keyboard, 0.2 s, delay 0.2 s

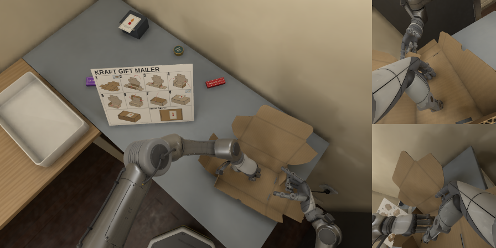R 371 926 103, -88 10 46, 47 33 82, 72, tips 9 -9 133, 18 111 135, 7 47 81, -11 44 71. L 236 1009 146, 1 100 0, -91 0 41, 69, tips 12 -8 134, 25 -93 135, 6 -93 135, -11 -94 131. Base. Camera 1026, -1 93 35, 100 2 0

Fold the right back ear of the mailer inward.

R> d3 r2 w4 L> x1
